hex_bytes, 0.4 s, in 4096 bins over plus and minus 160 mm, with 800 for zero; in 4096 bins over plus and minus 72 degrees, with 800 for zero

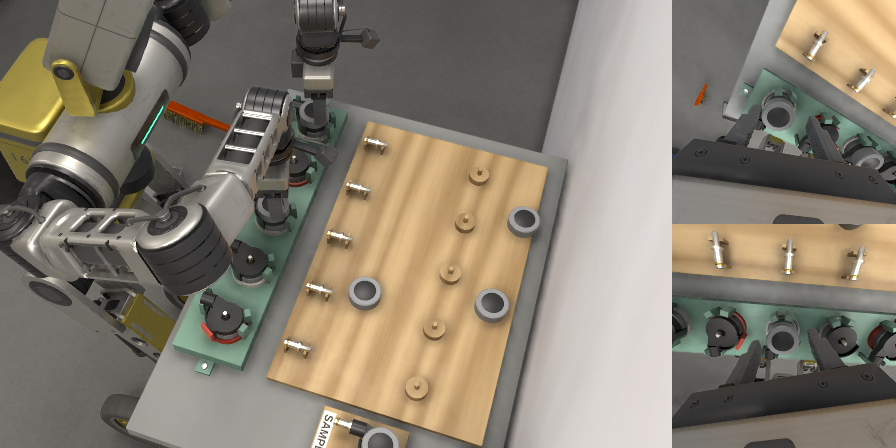R -94 1070 719, 1 100 0, -1 0 -100, 64. L -27 1071 914, 2 100 0, -2 0 -100, 65. Base. Camera 1174, 0 85 53, 100 0 0

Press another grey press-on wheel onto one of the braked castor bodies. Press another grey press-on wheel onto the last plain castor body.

BB09A07D07EA89A8726A5BBEA047DA7ED89186A691800800800
